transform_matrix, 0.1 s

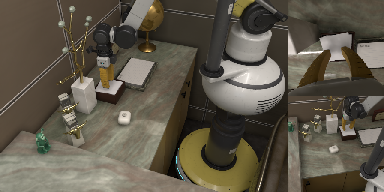R 312 516 81, 0 0 -100, 82 -57 0, 38. Camera -666 731 862, 70 -29 -66, -38 -93 0
matrix: 0.570 0.822 -0.003 0.312 0.822 -0.570 0.000 0.516 -0.001 -0.002 -1.000 0.081; gripper: 0.038

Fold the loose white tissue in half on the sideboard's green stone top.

matrix: 0.569 0.822 -0.002 0.315 0.822 -0.569 0.000 0.516 -0.001 -0.002 -1.000 0.075; gripper: 0.037
